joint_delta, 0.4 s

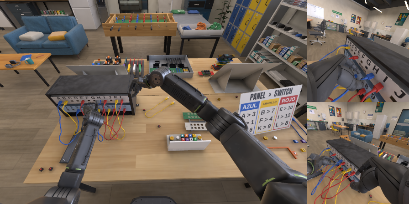R joints 59 10 -57 75 64 -57 33, 578 113 306, -26 50 -83, 89 46 0, 11, tips 13 23 104, 13 56 105, 5 36 62, -8 34 56, -18 33 50. L joints 8 16 -5 96 -28 -56 117, 597 342 189, 81 -12 -57, -15 -99 0, 12, tips 13 -22 105, 13 -56 105, 5 -37 62, -8 -34 55, -18 -33 50. Torso joints 924. Base. Head 0 48. Camera 134 1 743, 67 0 -75, 0 -100 0

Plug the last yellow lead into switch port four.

R500500500500500500500501t500500500i500499500m500500500r500500500l500500500 L405550527681571428456499t500500500i500500500m500500500l500500500 B500500500
